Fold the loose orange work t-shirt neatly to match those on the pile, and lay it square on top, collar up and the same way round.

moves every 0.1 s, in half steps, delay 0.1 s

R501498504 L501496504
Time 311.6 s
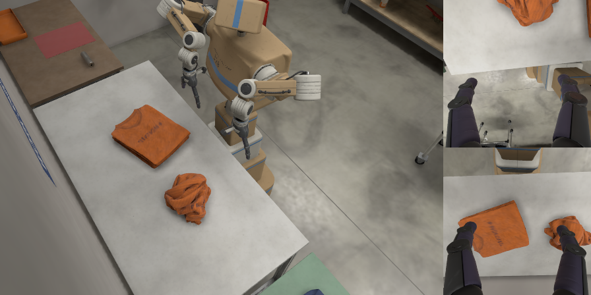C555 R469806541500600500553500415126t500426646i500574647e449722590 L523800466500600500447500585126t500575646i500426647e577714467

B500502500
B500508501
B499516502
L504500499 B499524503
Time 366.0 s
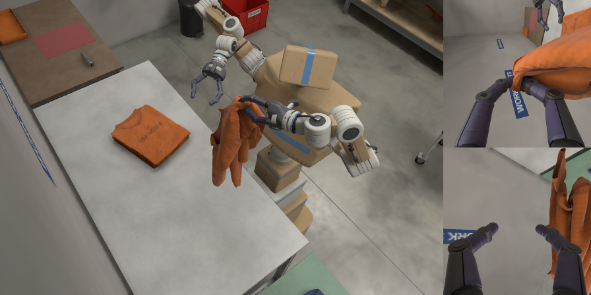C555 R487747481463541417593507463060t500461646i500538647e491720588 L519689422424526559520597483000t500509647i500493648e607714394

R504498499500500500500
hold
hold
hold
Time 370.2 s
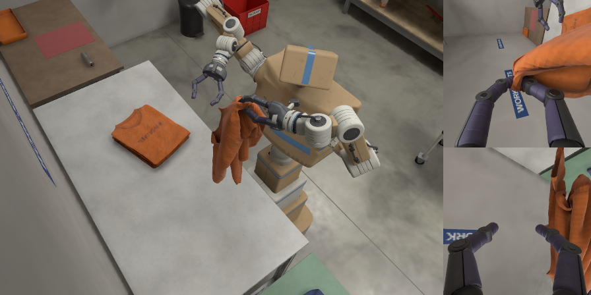C555 R487747481463541417593507463060t500461646i500538647e491720588 L519690422424526559520597484000t500509647i500493648e607714394

L499502496
L494508487
L487516477
L482520468
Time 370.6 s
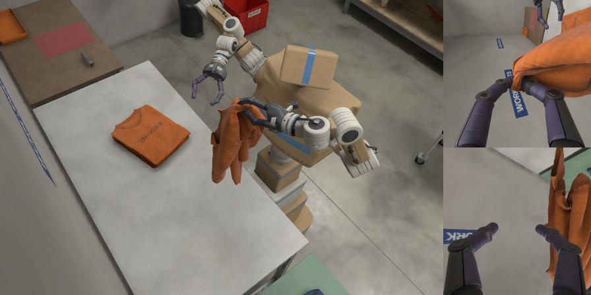C555 R487747481463541417593507463060t500461646i500538647e491720588 L517692419424526559520597484000t500509647i500493648e606715393

L482520466
L482520466
L482520466
L482520468
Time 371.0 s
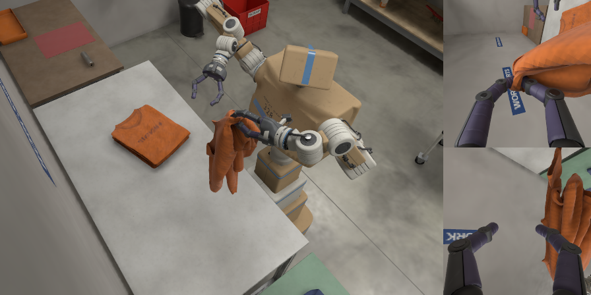C555 R487747481463541417593507463060t500461646i500538647e491720588 L513697411424526559520597484000t500509647i500493648e603715394

L482520468
L482520468
L486516473
L490512480
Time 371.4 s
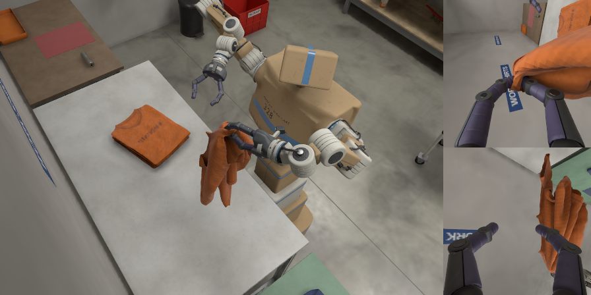C555 R487747481463541417593507463060t500461646i500538647e491720588 L508702403424526559520597484000t500509647i500493648e600716395

hold
L502500499
hold
hold
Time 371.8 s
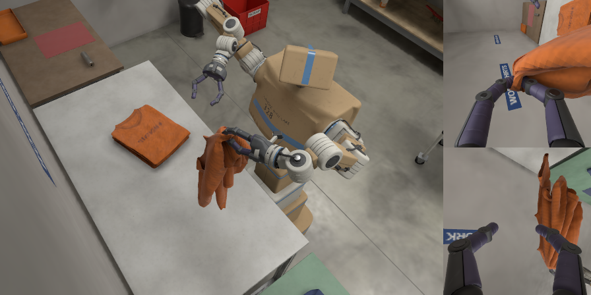C555 R487747481463541417593507463060t500461646i500538647e491720588 L508702403424526559520597484000t500509647i500493648e599716395

hold
hold
R504500499500498500500
R507504494502496499500
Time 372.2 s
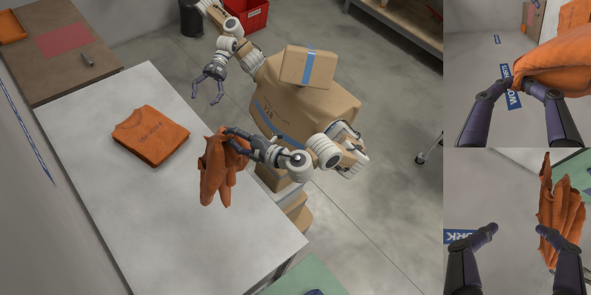C555 R488747481464541417593507463060t500461646i500538647e491720588 L508702403424526559520597484000t500509647i500493648e599716395

R510510485502490501500
R516518475505486503500
R520526467505480503500
R526532461505476503500
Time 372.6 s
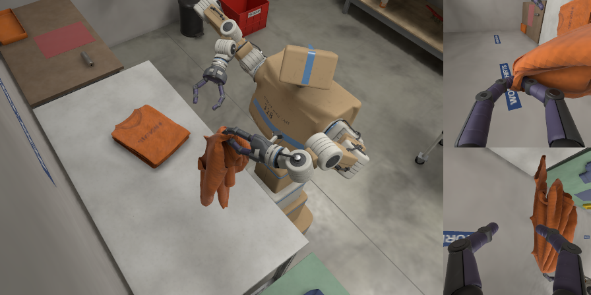C555 R490751475471544415596509473060t500461646i500538647e488721584 L508702403424526559520597484000t500509647i500493648e599716395

R531538456503472503500e460526462
R538544450502468501500e453536453
R541546447500466500500e453544453
R545548446496466499500e453554451
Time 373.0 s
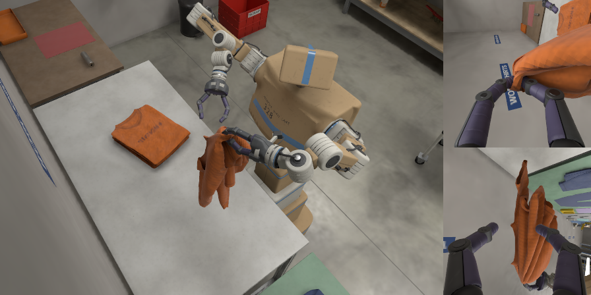C555 R499762463493546411599511498060t500461646i500538647e480727575 L508702402424526559520597484000t500509647i500493648e599716395

R547548447491466498500e452564449
R547546447487468498500e454576449
R544546450484472496500e459586451
R539548454482478495500e464600454
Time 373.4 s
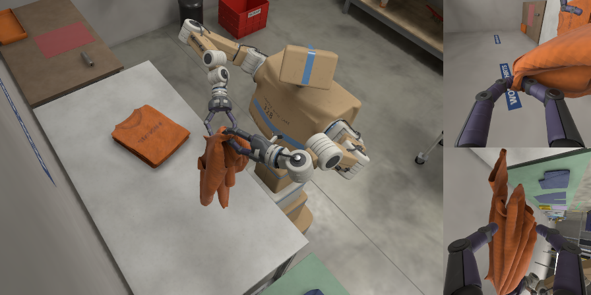C555 R508771453511539409598510516060t500461646i500538647e471741564 L508702402424526559520597484000t500509647i500493648e599716394

R534546457479484493500e471608458
R526548461479492491500e480610466
R519548465481498491500e488612472
R512550470483502492500e498612478
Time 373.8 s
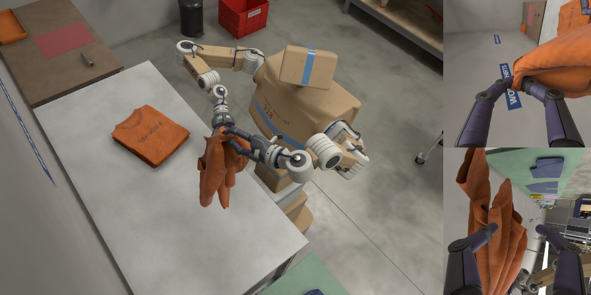C555 R514783443520525405597507522060t500461646i500538647e466762556 L508702402424526559520597484000t500509647i500493648e599716394

R504554476486508494500e508614485
R499560482490512493500e516610491
R494560487492516494500e522600496
R494558493496516495500e525588501
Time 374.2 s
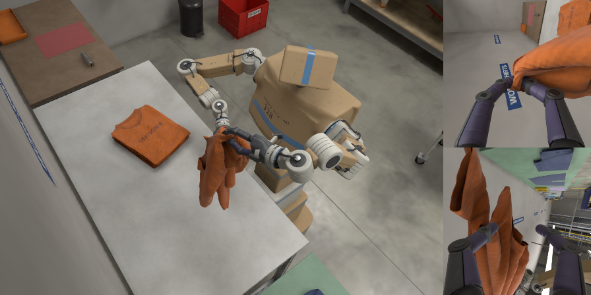C555 R513794439514518403599504515060t500461646i500538647e469784553 L508702402424526559520597484000t500509647i500493648e599716395

R493558498501516496500e528580504
R494554502501514498500e529568506
R495548504503514497500e527556507
R495540505503512497500
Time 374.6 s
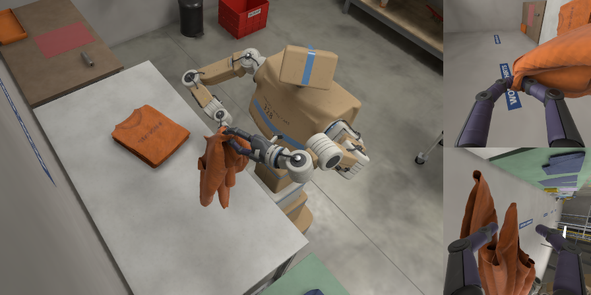C555 R511806438504519402600501505060t500461646i500538647e475799555 L508702402424526559520597484000t500509647i500493648e599716395

R497530505502508499500
R501518504502504499500
R503508503
hold
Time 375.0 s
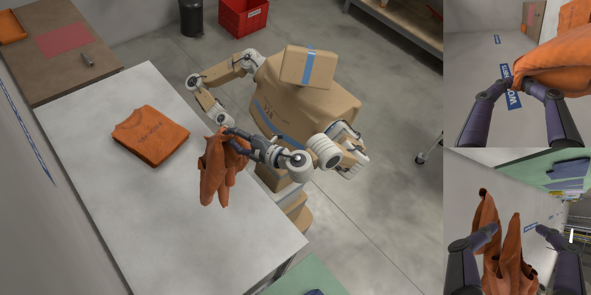C555 R510811439501521402600500501060t500461646i500538647e477803556 L508702402424526559520597484000t500509647i500493648e599716394

hold
hold
hold
R501496502
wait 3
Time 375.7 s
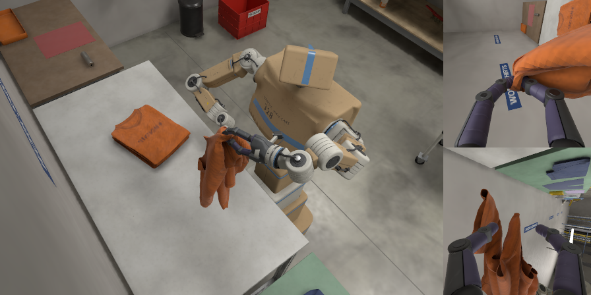C555 R510811439501521402600500501060t500461646i500538647e477803555 L508702402424526559520597484000t500509647i500493648e599716394

hold
hold
hold
hold
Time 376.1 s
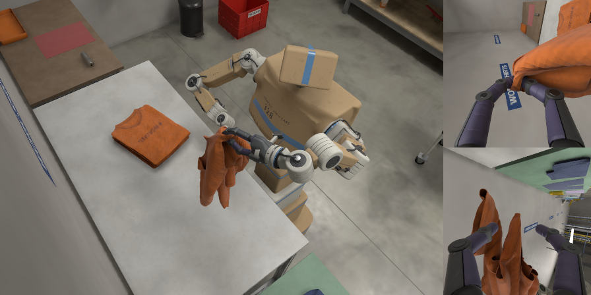C555 R510811439501521402600500501060t500461646i500538647e477803556 L508702402424526559520597484000t500509647i500493648e599716394

hold
R502494493498504501500t500503500i500495500
R505492482496506501500t500514497i500479496
R508488469494508500500t500506499i500492499
R509486458492510500500t500499500i500503500
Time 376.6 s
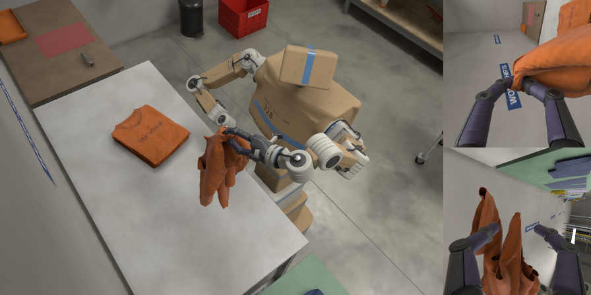C555 R510810436498519402600500498041t500469645i500527645e480806551 L508702402424526559520597484000t500509647i500493648e599716394

R508486454490510501500i500509502
R507486452490512501500t500497501
R505488453490512501500
R503492451490512501500
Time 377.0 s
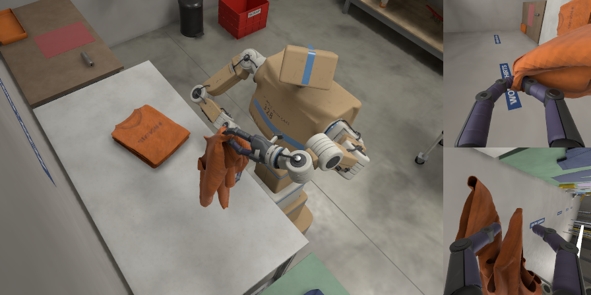C555 R511807424490512401599500490052t500465646i500534647e486812540 L508702402424526559520597484000t500509647i500493648e599716394

R503496451
R501496452
R497496453498502501500
R495498454
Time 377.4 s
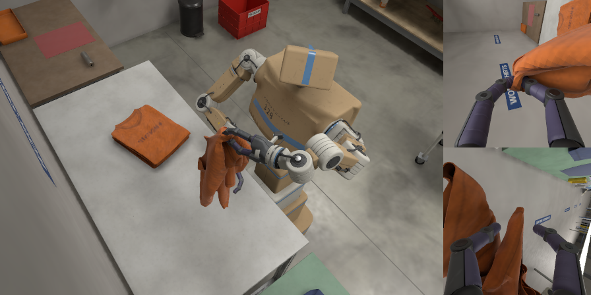C555 R511806414486509401599500486052t500465646i500534647e491813531 L508702402424526559520597484000t500509647i500493648e599716394

R493496454
R493496454
R494498464
R495498476
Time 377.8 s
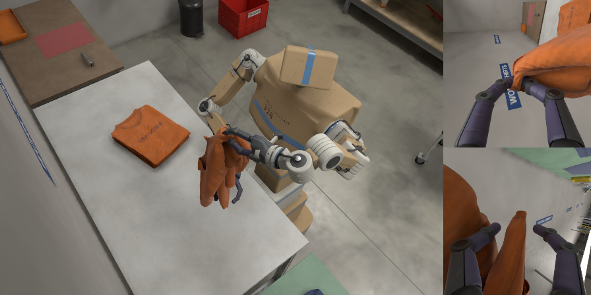C555 R510807403486508401599500486052t500465646i500534647e494811523 L508702402424526559520597484000t500509647i500493648e599716394

R495496491
hold
hold
hold
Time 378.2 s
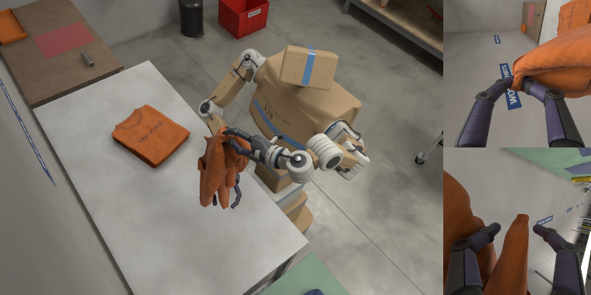C555 R509807401486509401599500486052t500465646i500534647e494810522 L508702402424526559520597484000t500509647i500493648e599716394

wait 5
Rt500505500i500495500
hold
Rt500505500i500495500
Rt500505500i500495500
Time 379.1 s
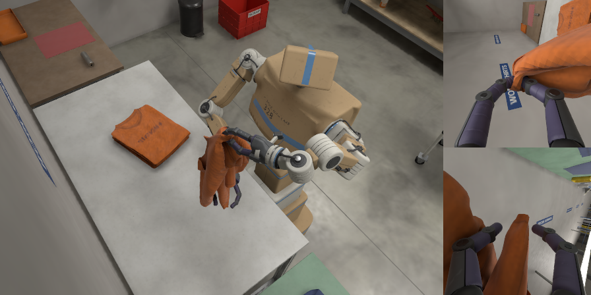C555 R509807401486509401599500486044t500470646i500530647e494810522 L508702402424526559520597484000t500509647i500493648e599716394

Rt500505500i500495500
Rt500505500i500495500
Rt500505500i500495500
Rt500505500i500495500
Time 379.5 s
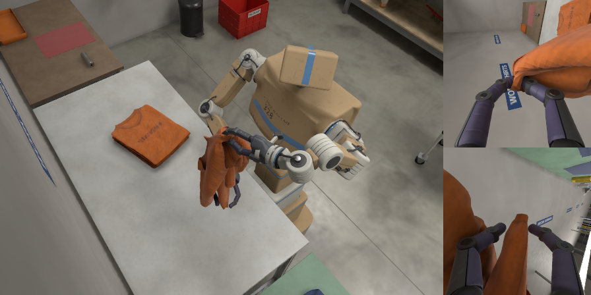C555 R509807401486509401599500486032t500476646i500524647e494810522 L508702402424526559520597484000t500509647i500493648e599716394

Rt500505500i500495500
Rt500505500i500495500
Rt500505500i500495500
Rt500505500i500495500
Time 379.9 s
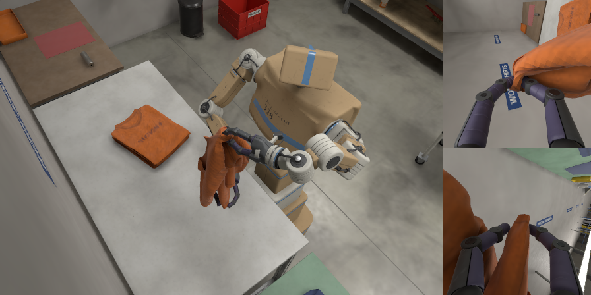C555 R509807401486509401599500486018t500483646i500518647e494810522 L508702402424526559520597484000t500509647i500493648e599716394

Rt500505500i500495500
Rt500505500i500495500
Rt500505500i500495500
Rt500505500i500494500
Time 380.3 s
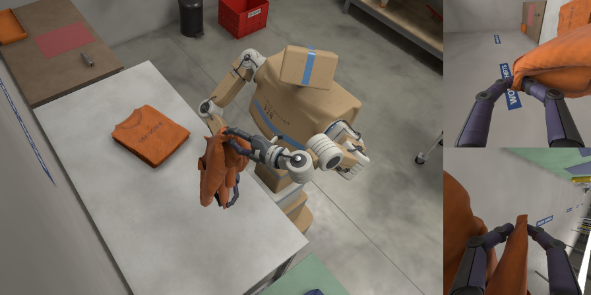C555 R509807401486509401599500486008t500488646i500513647e494810522 L508702402424526559520597484000t500509647i500493648e599716394

Rt500505500i500494500
Rt500505500i500494500
Rt500506499i500493499
Rt500507499i500492499
Rt500509496i500487494
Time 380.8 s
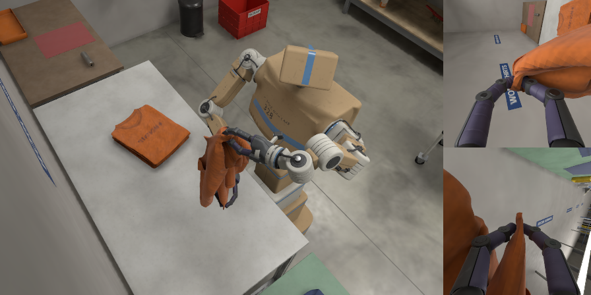C555 R509807401486509401599500486000t500493647i500509648e494810522 L508702402424526559520597484000t500509647i500493648e599716394

Rt500522488i500468481
Rt500533478i500454465
Rt500536475i500451460
Ri500452461
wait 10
R510496514
R518496528 L501498504
R522494548 L502498499
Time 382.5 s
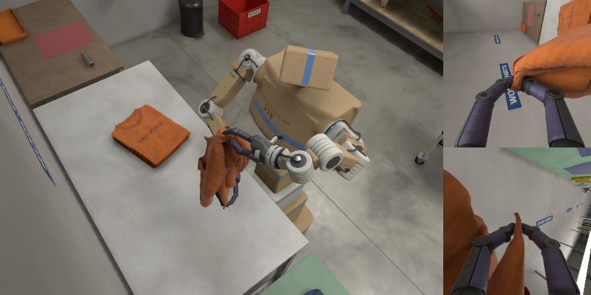C555 R511806403486509401599500486000t500493647i500509648e494811523 L508702402424526559520597484000t500509647i500493648e599716395

R518490562 L503498495
R505488567501500502500 L504496493
R489486565503500503500e466492547 L505498488
R480482555512498511500 L509502487
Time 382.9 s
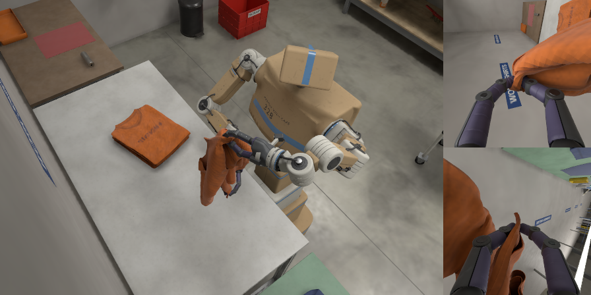C555 R512805416486510401599501486000t500493647i500509648e490813532 L508702399424526559520597484000t500509647i500493648e598716395

R475476544520496519500 L510504485
R471468544524496524500 L513506480
R468464547524496524500 L515508479
R464458548524496524500 L516512477
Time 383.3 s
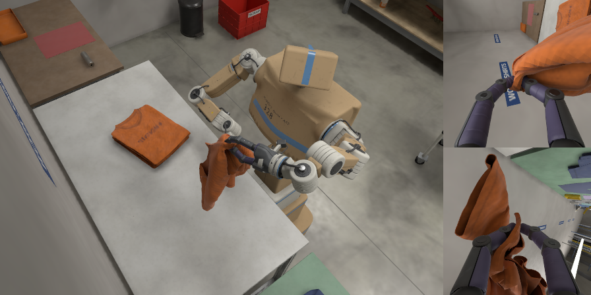C555 R506799426486522403598519490000t500493647i500509648e479801538 L510704394424526559520597484000t500509647i500493648e600716394

R462458548523496523500 L518514476
R459456547523498523500 L518514476
R461454544525498522500 L519514478
R460452543524498520500 L519516478
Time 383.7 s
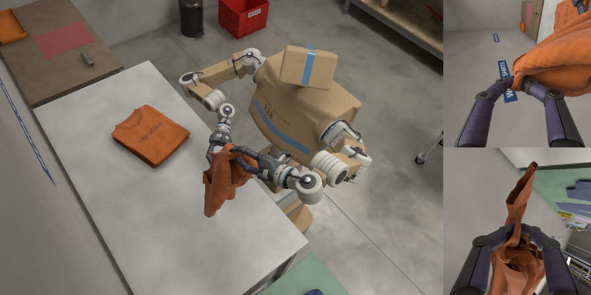C555 R498791435483533407593536496000t500493647i500509648e470780538 L514707388424526559520597484000t500509647i500493648e602718392

R461450544525498522500 L519516478501500498500
R462448542525500522500e494384510 L517516481503496495500
R463446540523502523500e502382514 L518516484506490492500
R465442537521500523500e510386526 L519518486508486491500
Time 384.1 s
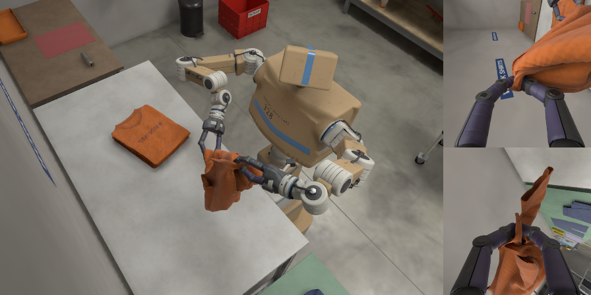C555 R490781443478544413586550503000t500493647i500509648e468756541 L517711383422527557524596487000t500509647i500493648e605720389

R466444535521500523500e515398531 L519518486507486490500
R468442532519500524500e522404533 L517520487507488490500
R467442530519500522500e526416532 L516518489507488490500
R469440530518500520500e530426531 L516520489506488490500
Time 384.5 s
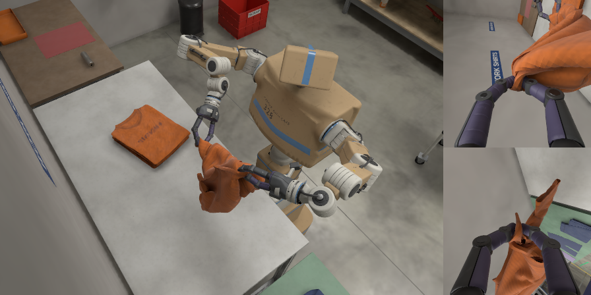C555 R483770450470551420577563511000t500493647i500509648e473736548 L520715379419529551531595495000t500509647i500493648e610721386

R466438528518500520500e529436529 L518520491506488492500
R468440526516500520500e530444525 L519520493506488492500
R470440525516500520500e531448520 L518520491508488491500e527522480
R472440525516500518500e534450517 L516520491508490491500
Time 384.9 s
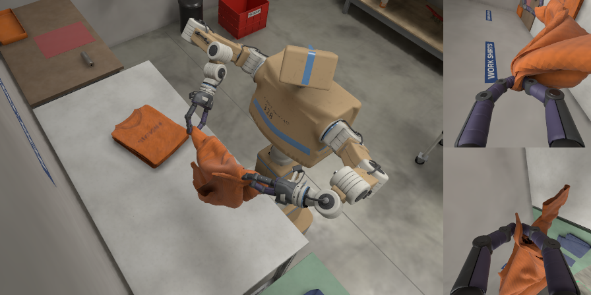C555 R474756456461556427565573521000t500493647i500509648e479723554 L524721375416532545537593504000t500509647i500493648e615726382

R471440523514500519500e533456513 L517520493506490492500
R474450520511500516500e525470507 L513518496504492493500
R482462516507500510500e520478503 L510512499503494495500
R490478509504500507500e513486501
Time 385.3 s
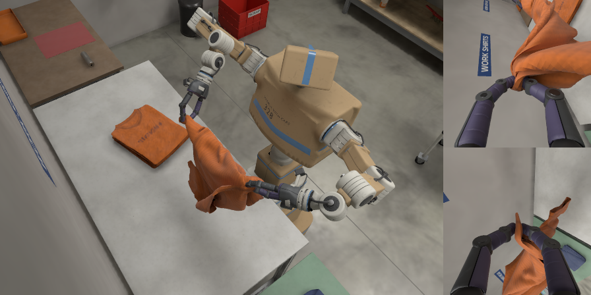C555 R470747459456557431558577527000t500493647i500509648e485715557 L526724373416534541541591509000t500509647i500493648e619729380

R497492505
hold
hold
hold
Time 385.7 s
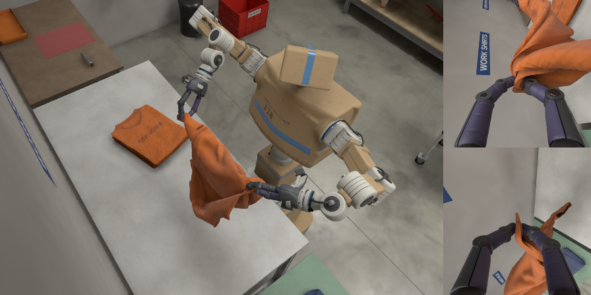C555 R469747459455557431558577527000t500493647i500509648e486715557 L526724373416534541541591509000t500509647i500493648e619729380

hold
L501498504
hold
R502498506
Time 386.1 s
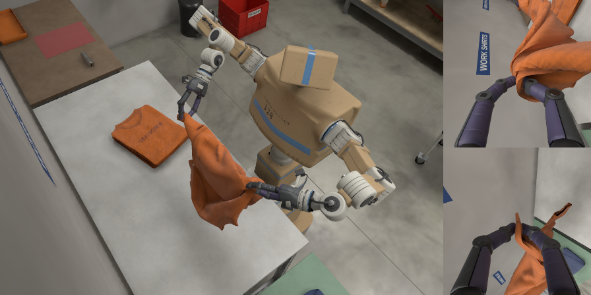C555 R469747459455557431558577527000t500493647i500509648e486715557 L526725373416534541541591509000t500509647i500493648e619729380

hold
hold
hold
hold
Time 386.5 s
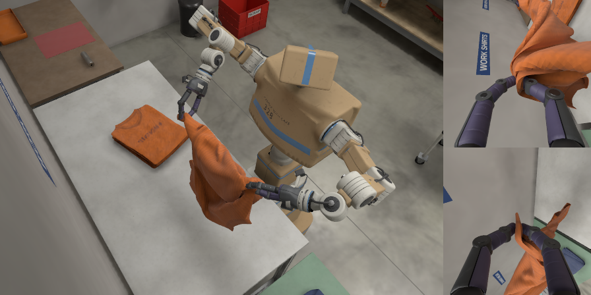C555 R469747459455557431558577527000t500493647i500509648e486715557 L526725373416534541541591509000t500509647i500493648e619729380

hold
hold
hold
hold
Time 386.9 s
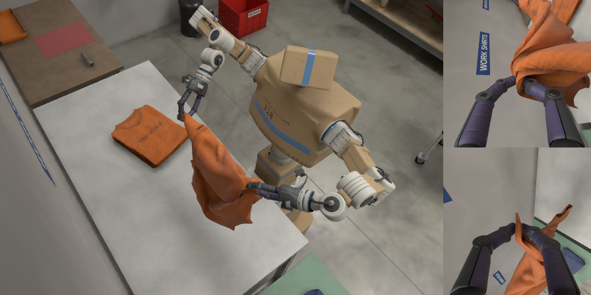C555 R469747459455557431558577527000t500493647i500509648e486715557 L526725373416534541541591509000t500509647i500493648e619729380

R500498506
R496500509
R495500512
R496500514
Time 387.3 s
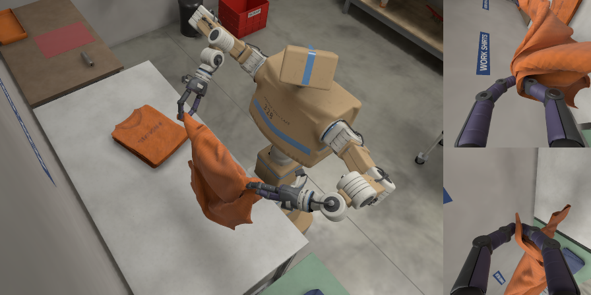C555 R469747460455557431557577527000t500493647i500509648e485715558 L526725373416534541541591509000t500509647i500493648e619729380

R496500514
R494500514
R494500514
R496500514
